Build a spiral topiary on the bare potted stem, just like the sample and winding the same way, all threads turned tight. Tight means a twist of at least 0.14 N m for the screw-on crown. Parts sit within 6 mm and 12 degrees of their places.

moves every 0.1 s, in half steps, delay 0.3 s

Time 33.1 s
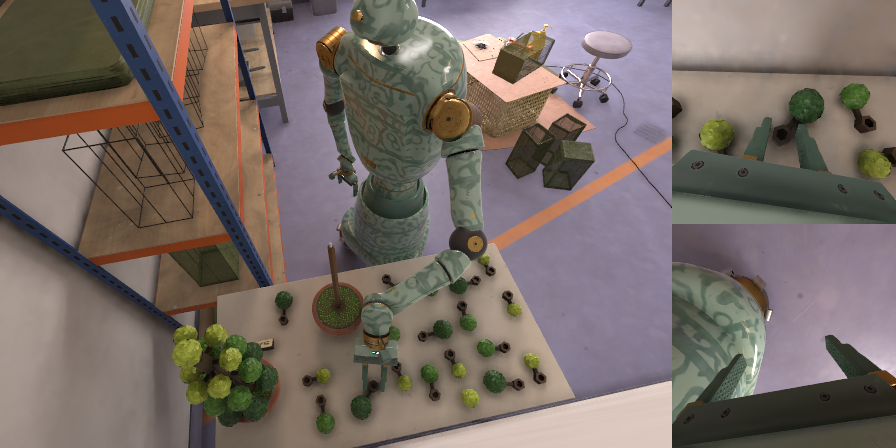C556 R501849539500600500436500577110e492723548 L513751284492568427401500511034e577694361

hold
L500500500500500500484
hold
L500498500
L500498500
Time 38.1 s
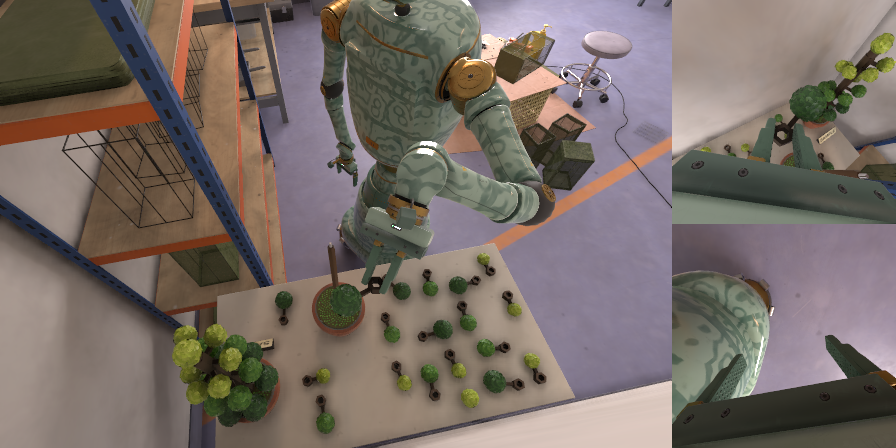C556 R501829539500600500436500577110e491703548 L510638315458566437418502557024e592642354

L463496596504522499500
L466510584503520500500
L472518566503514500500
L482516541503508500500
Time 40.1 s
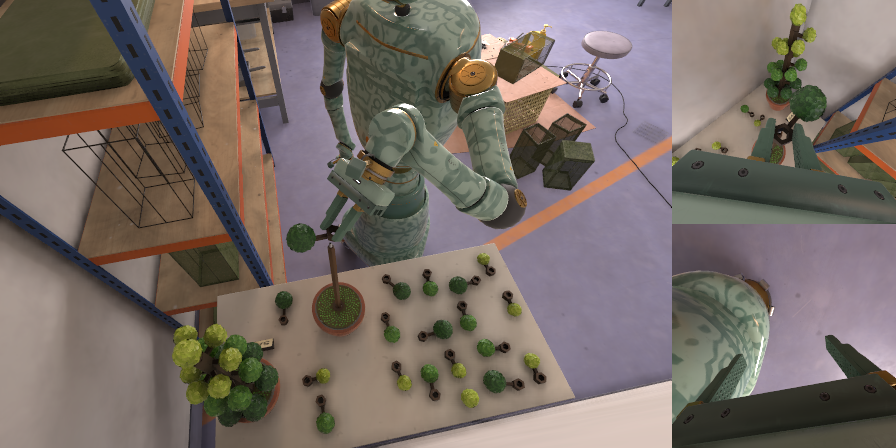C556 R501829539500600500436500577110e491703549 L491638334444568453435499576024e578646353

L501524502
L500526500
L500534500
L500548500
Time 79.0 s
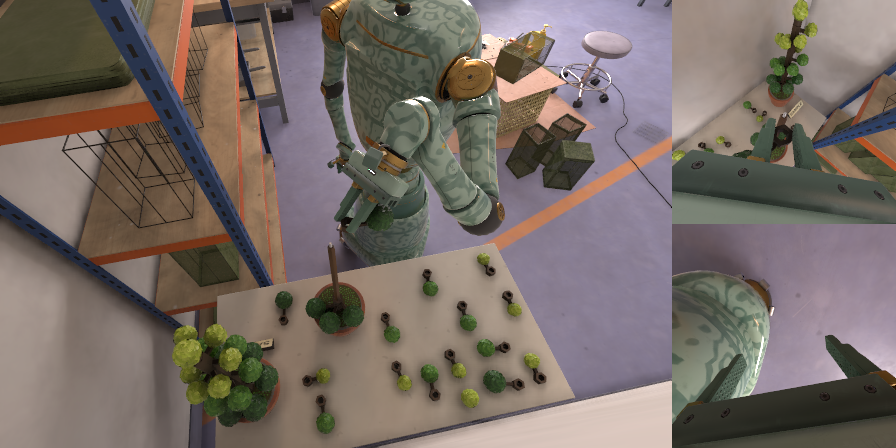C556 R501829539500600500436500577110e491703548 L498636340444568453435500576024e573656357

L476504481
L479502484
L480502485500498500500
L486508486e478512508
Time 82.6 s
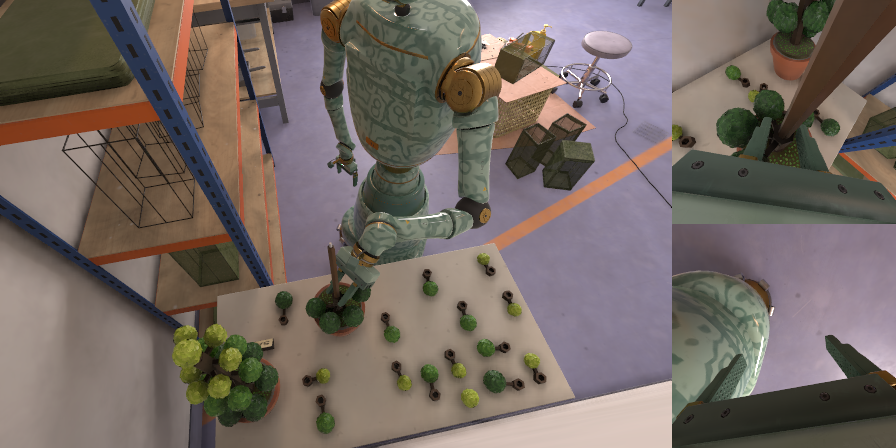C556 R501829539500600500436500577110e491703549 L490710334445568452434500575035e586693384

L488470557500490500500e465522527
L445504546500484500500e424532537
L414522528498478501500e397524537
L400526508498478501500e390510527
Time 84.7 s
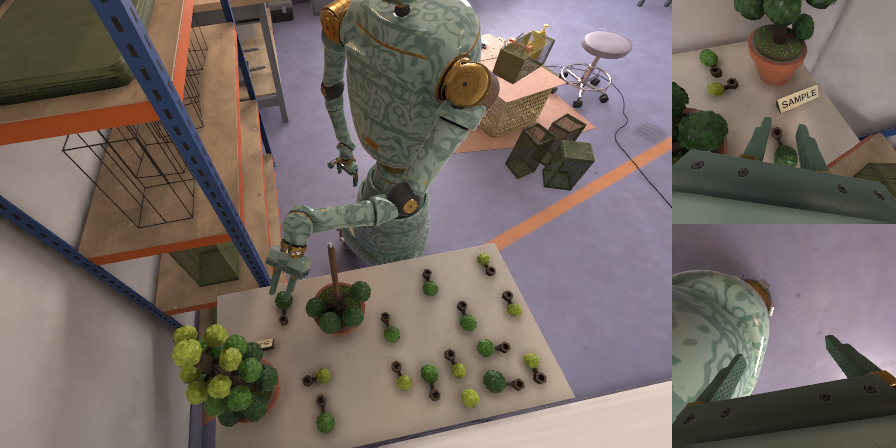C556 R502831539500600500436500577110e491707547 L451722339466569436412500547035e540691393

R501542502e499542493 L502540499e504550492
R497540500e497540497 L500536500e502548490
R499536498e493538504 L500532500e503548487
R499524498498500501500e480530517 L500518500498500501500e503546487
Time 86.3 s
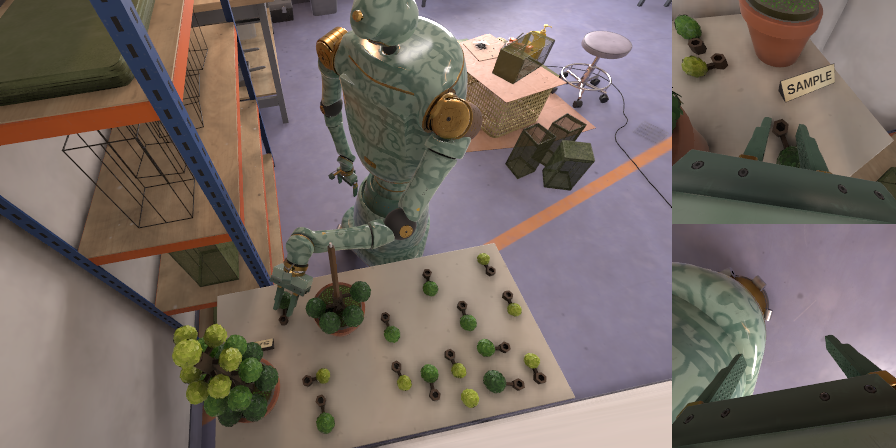C556 R501849539500600500436500577110e489723546 L449744335466569436412500547035e539708387

L500510497
hold
hold
L501500502500502500483
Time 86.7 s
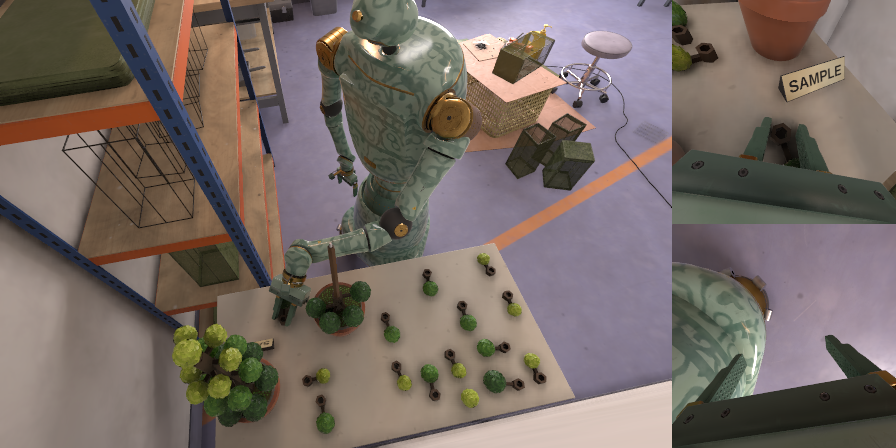C556 R501849539500600500436500577110e489723546 L447752332466568435412500547035e536706386

hold
hold
hold
L500498500500498500492
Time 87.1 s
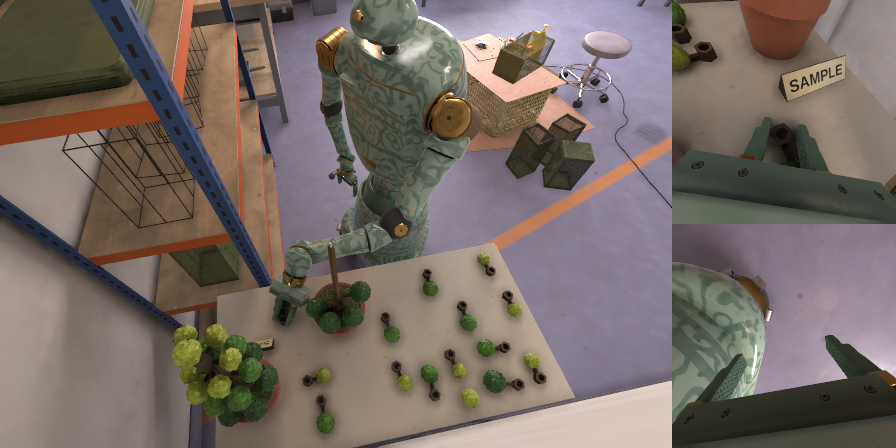C556 R501849539500600500436500577110e489723546 L447752332465568436412500547024e536706386

L500478500
L500450500
L490424498502504506500
L475410498505508512500
L467400501506512513500
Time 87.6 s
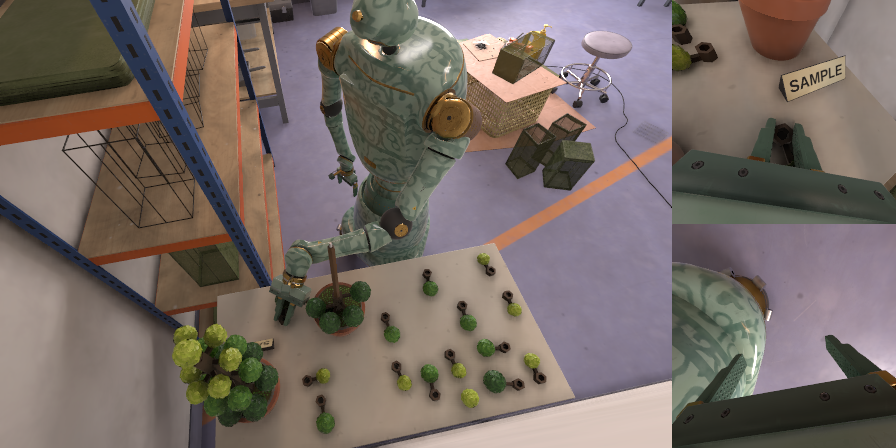C556 R501849539500600500436500577110e489723546 L447749332466568435412500547024e536706386

L468398506507512515500
L475396511510514515500
L482396515512516514500
L488396520512518514500
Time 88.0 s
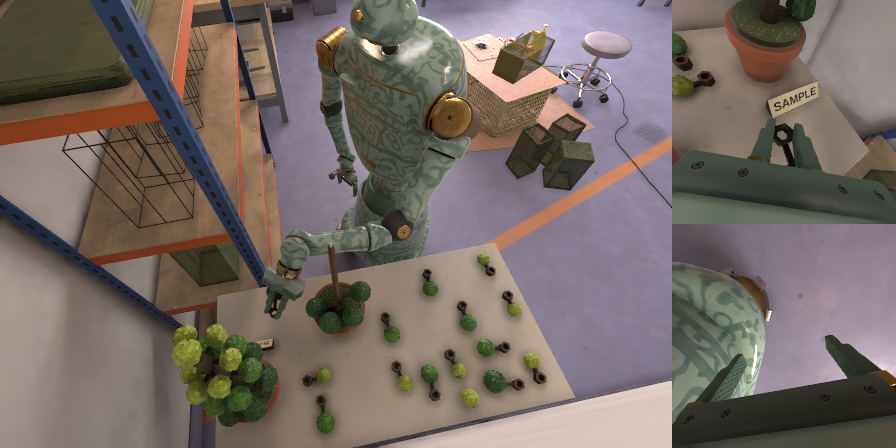C556 R501849539500600500436500577110e489723546 L442729332456568440415492553024e536703382

L496398527513520512500
L506398532512520511500
L513400534511520507500
L521404537509522505500e491482489
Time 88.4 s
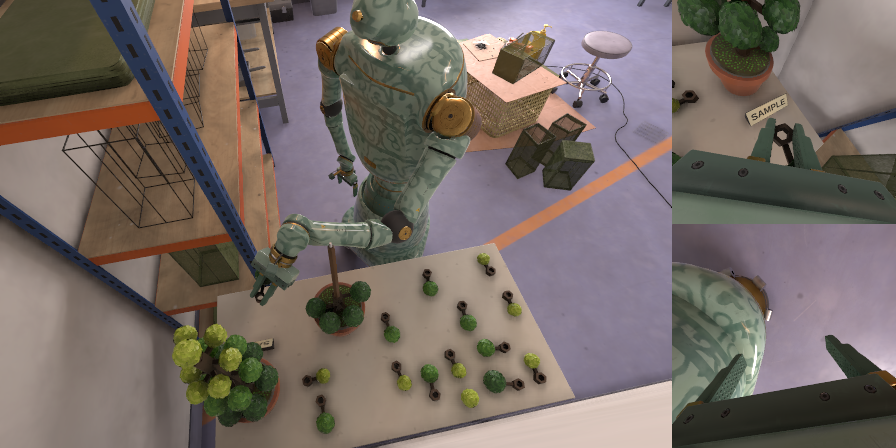C556 R501849539500600500436500577110e489723546 L439707336443567453424478561024e535699378

L529406538507522505500e492482491
L539410537504520502500
L548412535503520500500
L557418530500518497500
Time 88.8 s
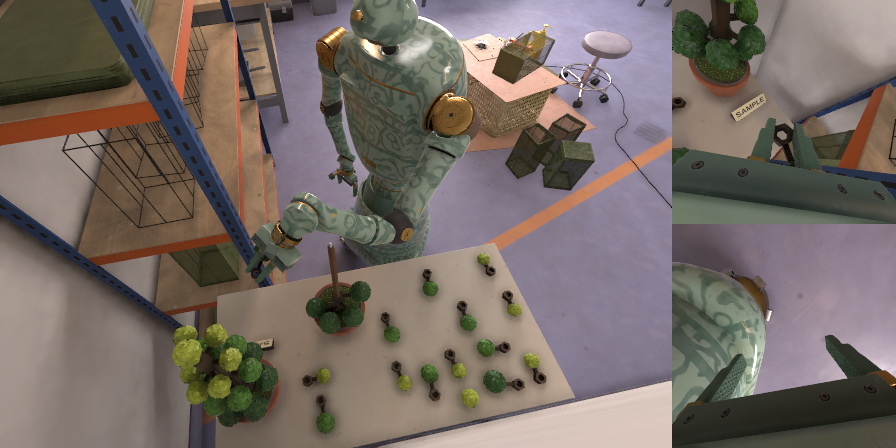C556 R501849539500600500436500577110e489723546 L442686344433566468436470571024e534695375

L563422528497518497500
L571426522495514494500
L578430515492510491500
L582436504488506489500e570428428
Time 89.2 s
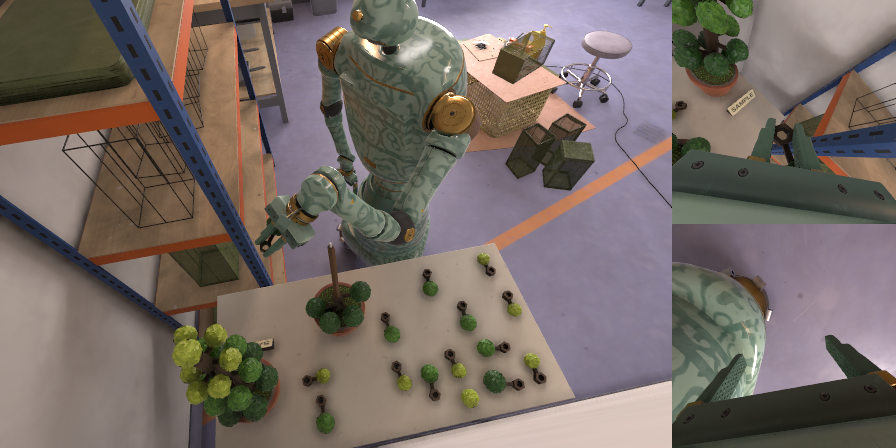C556 R501849539500600500436500577110e489723546 L453667351429566477447469579024e535689370

L587442495487502490500e585422431
L591444484485496489500e598416439
L592446472485492489500e598414452
L588452465484486490500
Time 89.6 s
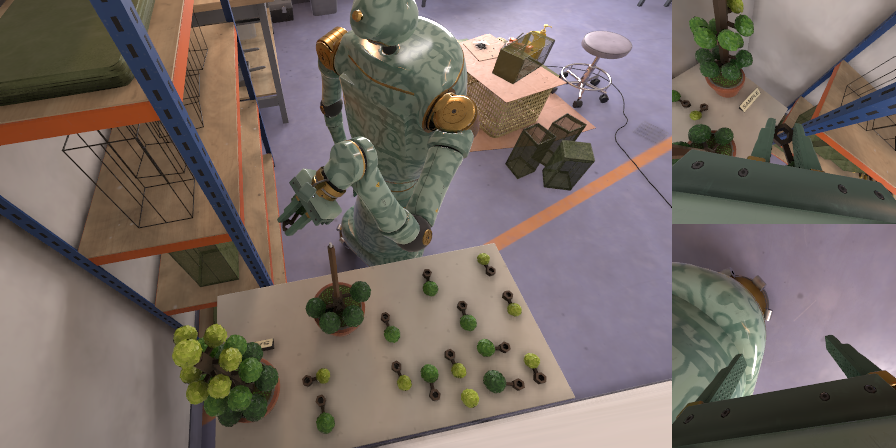C556 R501849539500600500436500577110e489723546 L470652353431568476451479585024e548675356

L583456459485482492500e587434479
L570462462488482495500e572444489
L555470469492484496500
L533482480495490497500
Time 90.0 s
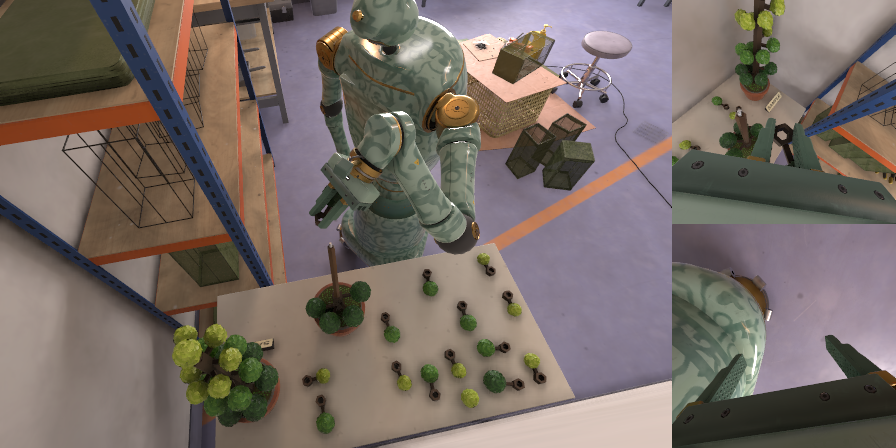C556 R501849539500600500436500577110e489723546 L487643348437569465445492583024e563662349

hold
hold
hold
hold
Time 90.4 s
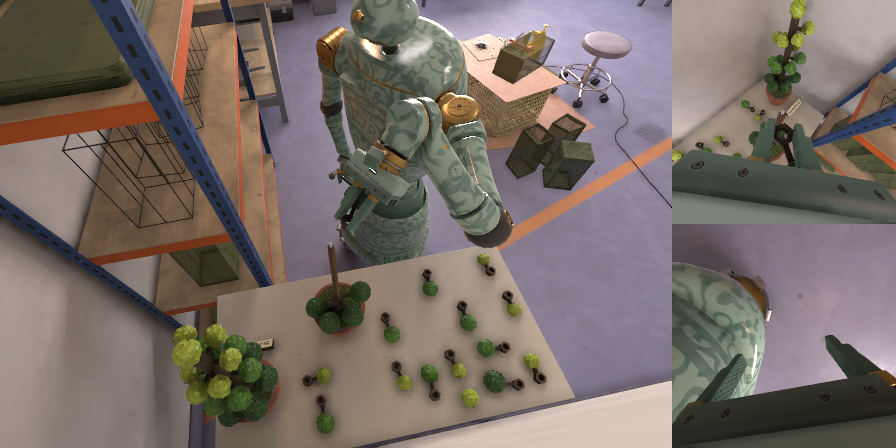C556 R501849539500600500436500577110e489723546 L499636341444568453436500577024e575653348

hold
L488502489
L475504479500498500500
L471504478
L475504479
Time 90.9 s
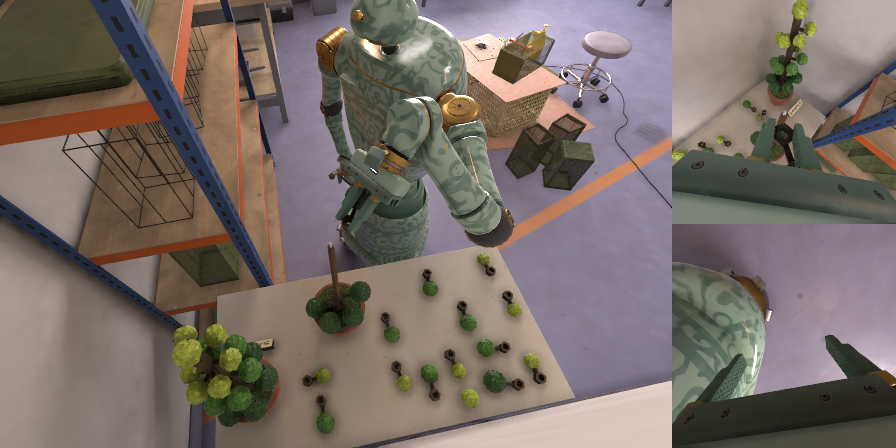C556 R501849539500600500436500577110e489723546 L499636340444568453436500577024e573654348

L479504481
L480504483
L483508489
L489514493
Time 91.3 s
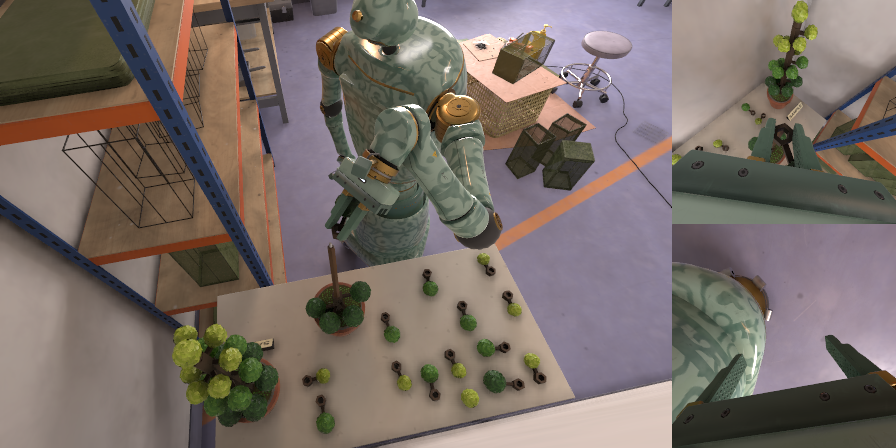C556 R501849539500600500436500577110e489723546 L493638336444569453435500576024e567656348

L496520498
L500522500
L503524500e503526503
L501526502
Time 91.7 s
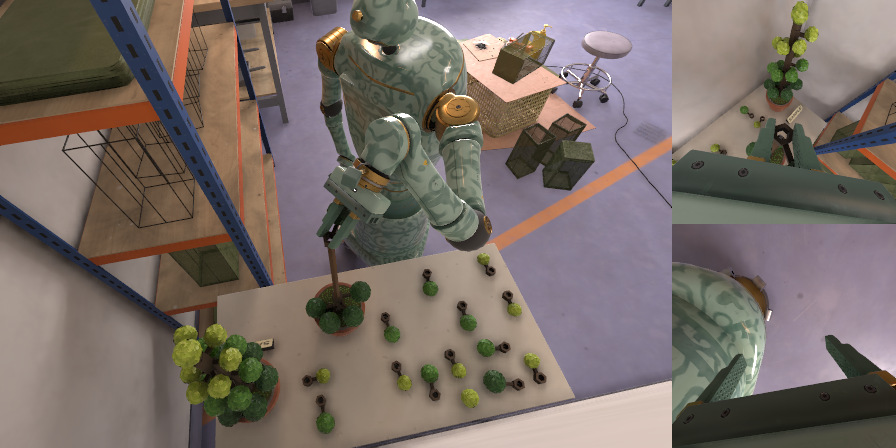C556 R501849539500600500436500577110e489723546 L490640333444568453435500576024e565660349

L500536500
L500548500
L500568500
L500584500e518572521
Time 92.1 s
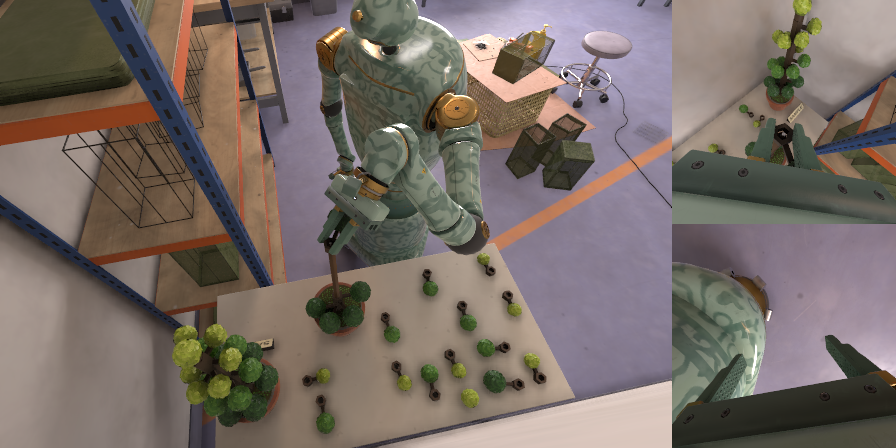C556 R501849539500600500436500577110e489723546 L490645333444568453435500576024e565664349

L500592500e518580527
L500594500
L500594500
L502594499
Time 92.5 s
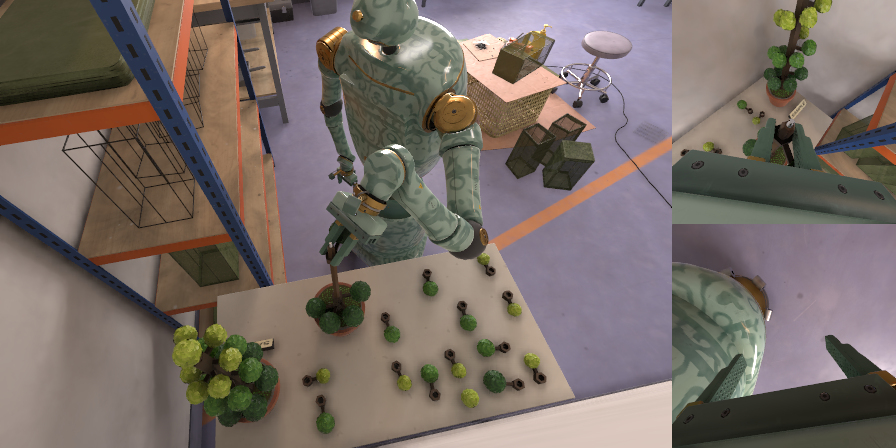C556 R501849539500600500436500577110e489723546 L490659333444568453435499576024e569675352

L502594499e528564539
L499592498
L499594498
L502590499
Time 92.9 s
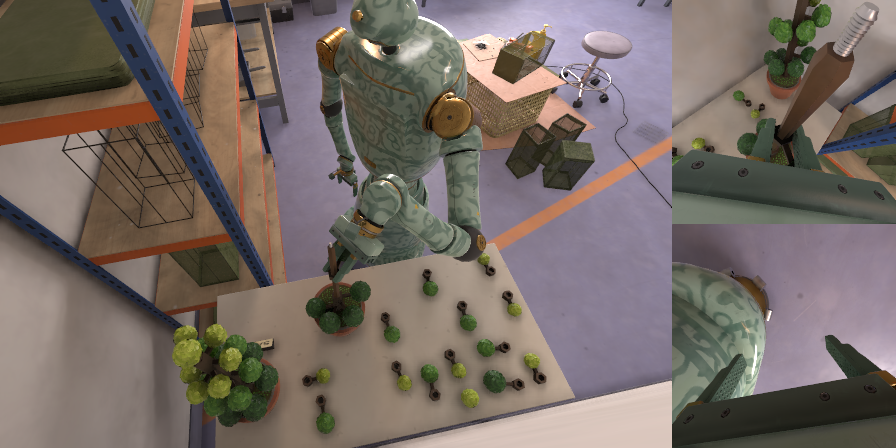C556 R501849539500600500436500577110e489723546 L490682333444568453436499576024e576694361

L502570499
L500546500e511522522
L500528500
L500516500
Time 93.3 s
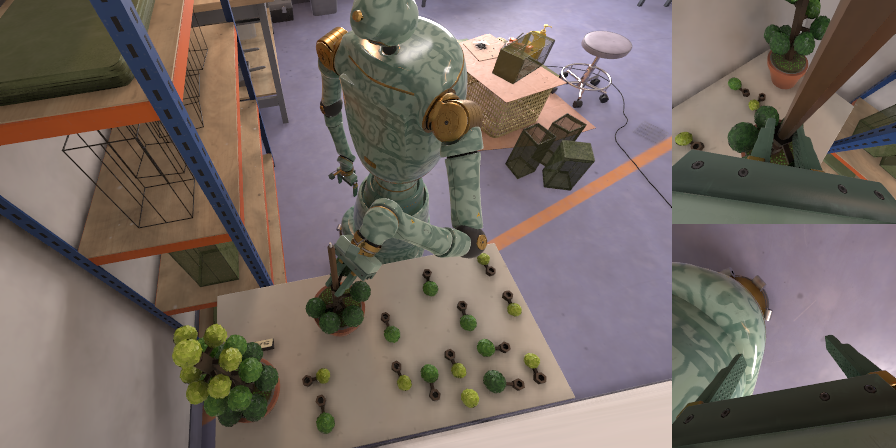C556 R501849539500600500436500577110e489723546 L490702333444568453436499576024e583702368

hold
L500504500
hold
hold
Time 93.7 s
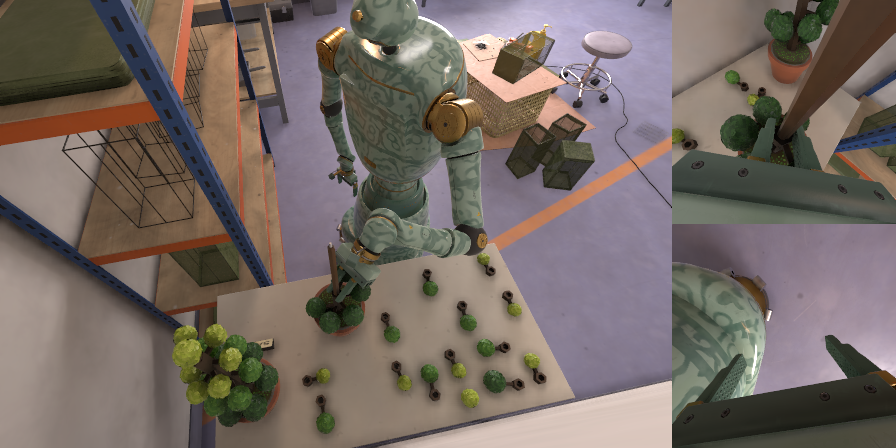C556 R501849539500600500436500577110e489723546 L490707333444568453435499576024e583704370

L500504500500500500511
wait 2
L500498500
L508484506
L521462519
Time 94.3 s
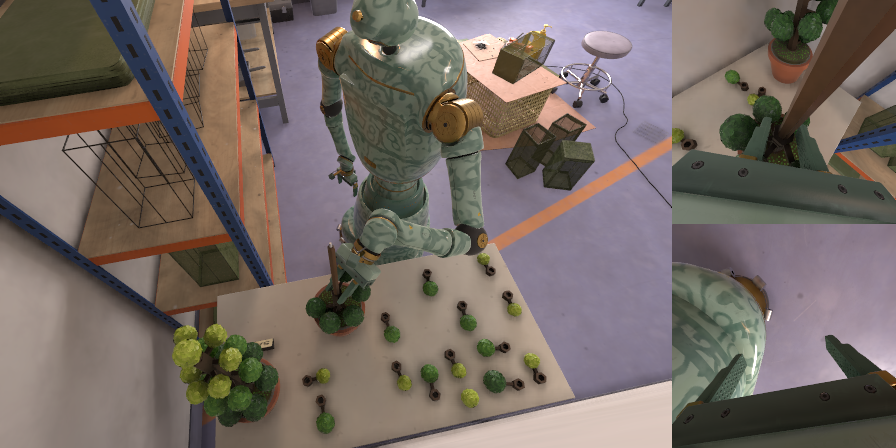C556 R501849539500600500436500577110e489723546 L490707333444568453435499576035e584705370

L540448516500498500500
L558452498500494500500e541472486
L574470469502492499500e556474495
L581494445502488499500e568478506
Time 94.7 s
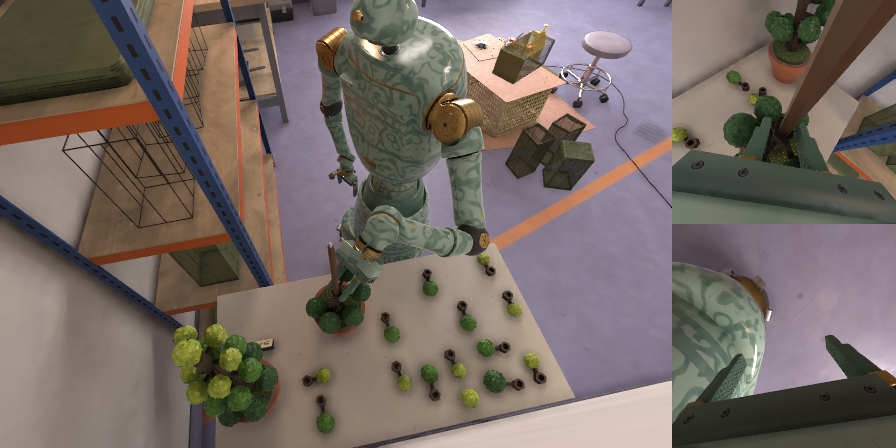C556 R501849539500600500436500577110e489723546 L493702335444568453435499576035e587702368

L581512429502486499500e565486516
L577526424500486497500e552494522
L571536422500486497500e538504523
L566546421499484498500e526510525
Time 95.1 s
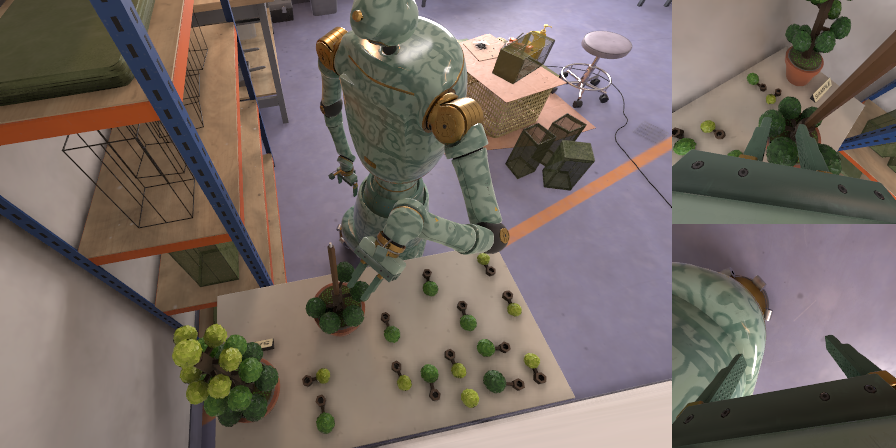C556 R501849539500600500436500577110e489723546 L508698327448568449430499571035e600697369

L561556423500484500500e515516524
L556562427500484500500e507520523
L551570431499486498500e498522520
L547578434497486500500
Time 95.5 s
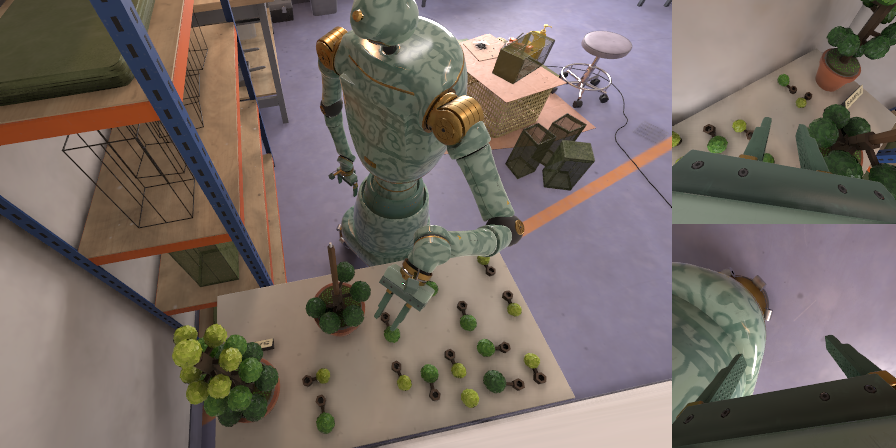C556 R501849539500600500436500577110e489723546 L523707310454569444423500563035e606699374

L542582441497484500500
L537584445497484500500
L527576454500488500500e475520508
L513562466500492500500
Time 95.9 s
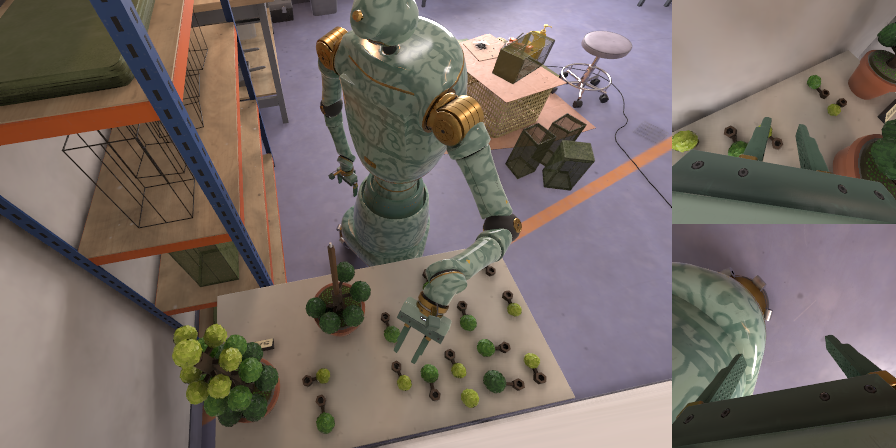C556 R501849539500600500436500577110e489723546 L534722294460569439416500555035e606703378

L502540480500494500500
L499518493
hold
hold
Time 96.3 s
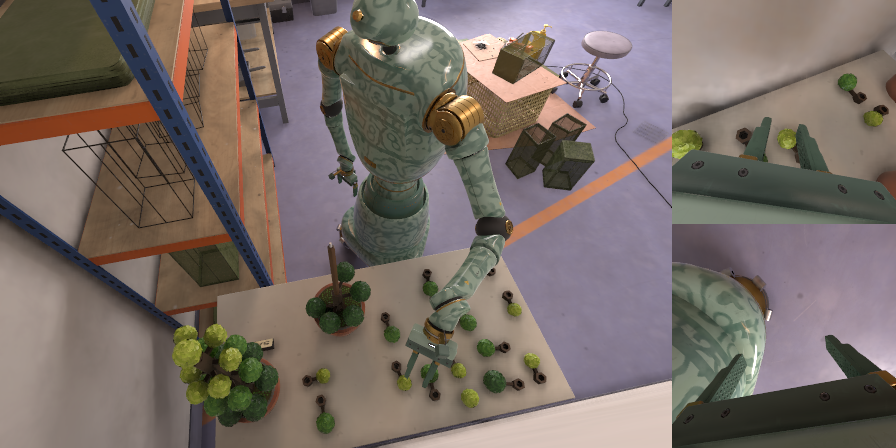C556 R501849539500600500436500577110e489723546 L539737285465569436412500548035e601706378

hold
hold
L497500500
hold
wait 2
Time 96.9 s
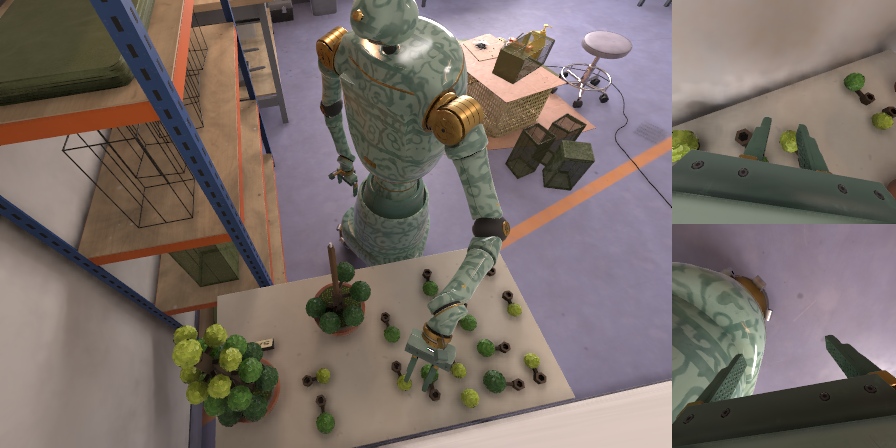C556 R501849539500600500436500577110e489723546 L538738285466569436412500547035e600706378

B500500504
L500498500 B500500516
B500501533
B500501549
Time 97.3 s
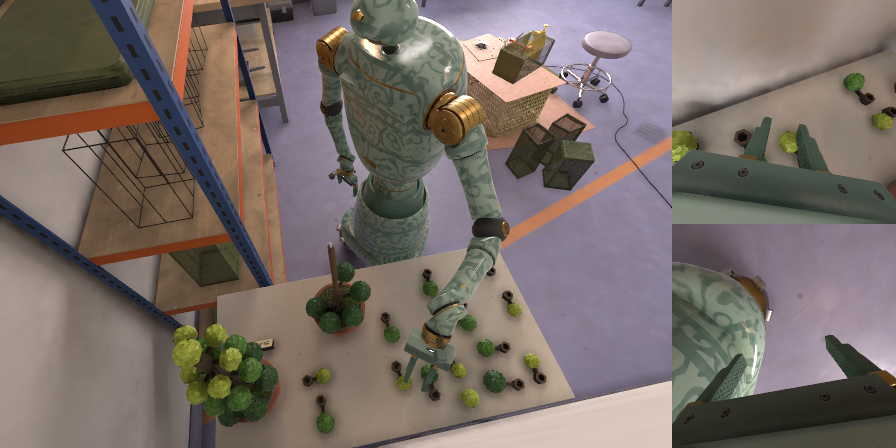C556 R501849539500600500436500577110e489723546 L539738285466569436412500547035e601706378

B501502559
B501502565
B500502566
B500501562
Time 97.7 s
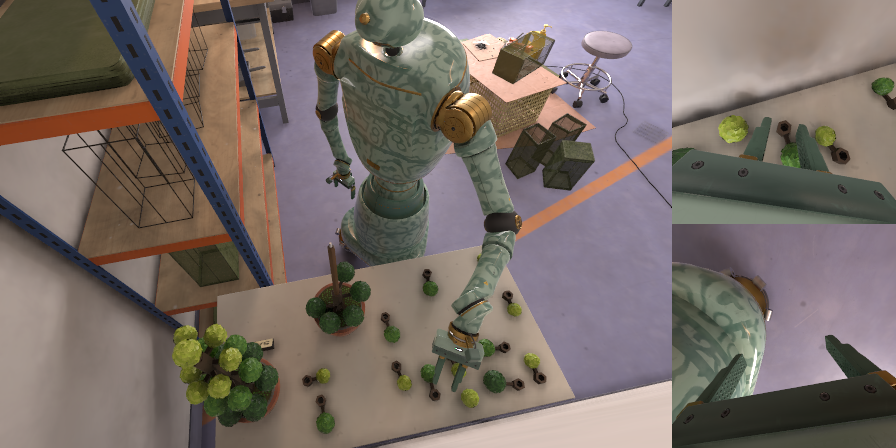C556 R495849531500600500426500568110e482723536 L566738284475569432406500535035e615706385

B500501551
B500501537
B500501521
hold
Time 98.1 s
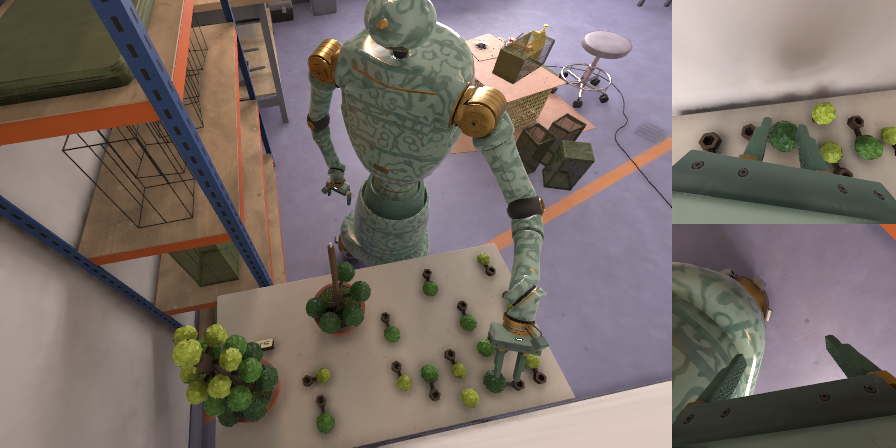C556 R488849519500600500415500553110e474723522 L603738289487569428402500517035e633706397

hold
hold
hold
hold
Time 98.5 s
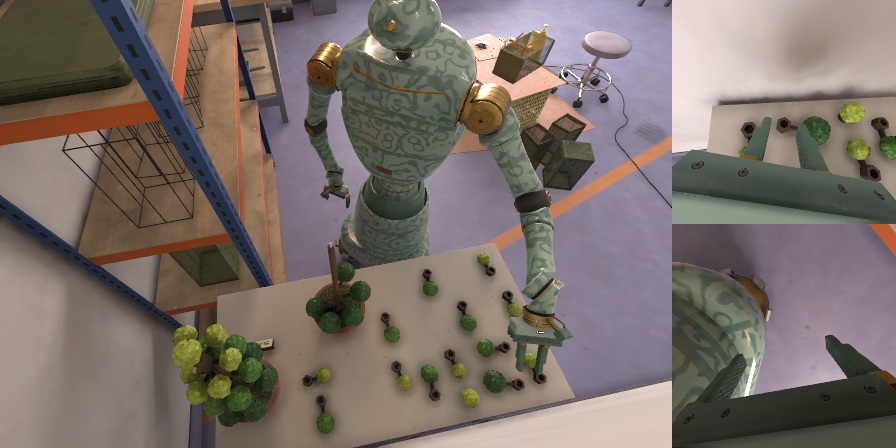C556 R487849517500600500413500550110e473723519 L611738291490569428401500514035e636706400

L496520483
L492540465500498500500
L490550464
L492548472
L496540485
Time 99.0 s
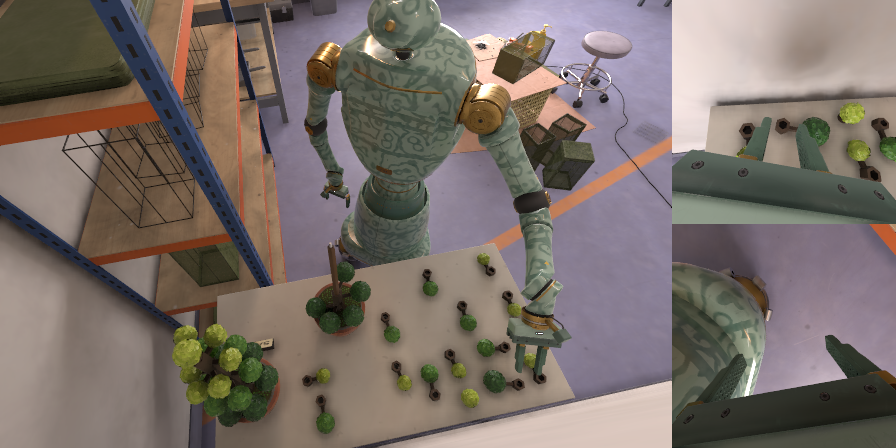C556 R487849517500600500413500550110e473723519 L610741288490569428401500514035e633706397

L498528494
L499514498
hold
L500500500
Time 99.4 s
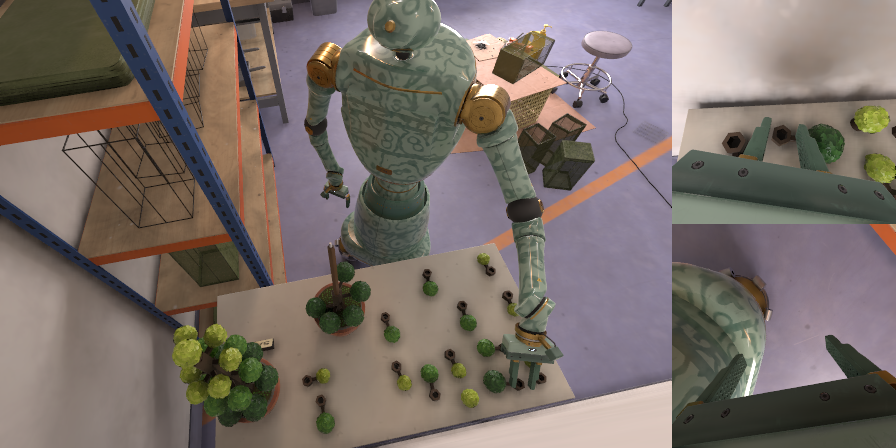C556 R487849517500600500413500550110e473723519 L609750283491569428401500513035e629707394

hold
L500500500498500501483
hold
hold
hold
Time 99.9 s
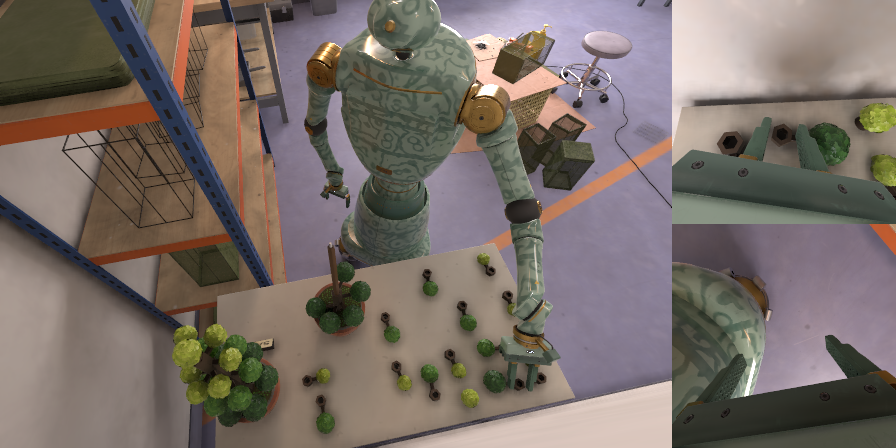C556 R487849517500600500413500550110e473723519 L608752283490568428401500513034e628707394

L500494500
L500468500500500500492
L494438502
L466426513500502500500
L437428522500506500500
